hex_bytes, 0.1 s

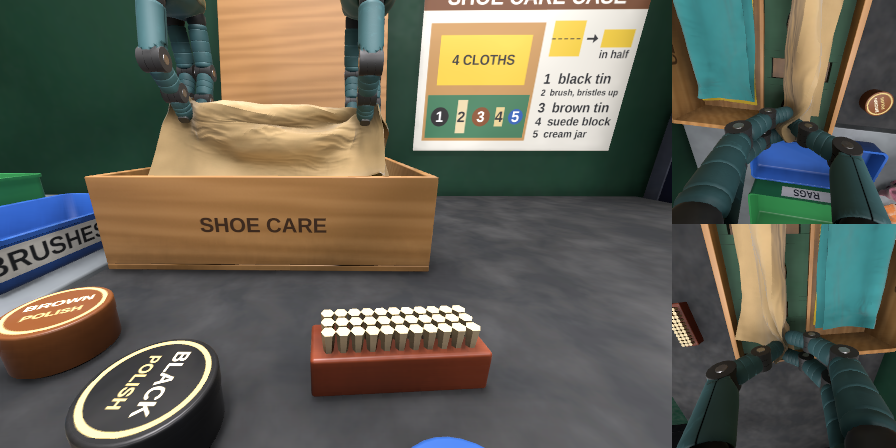R 30 -28 315, 0 100 9, 0 -9 100, 0, tips 0 -9 142, 12 9 144, -12 5 145. L -160 -32 320, 0 100 9, 1 9 -100, 0, tips 0 10 142, 12 2 145, -12 -1 141. Base. Head 0 17. Camera 123, 0 29 96, 100 0 0

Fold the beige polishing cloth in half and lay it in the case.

7FE8738307C4801803FFF80080080080080080080080080080879182E831801800FFF800800800800800800800800800800800800800800
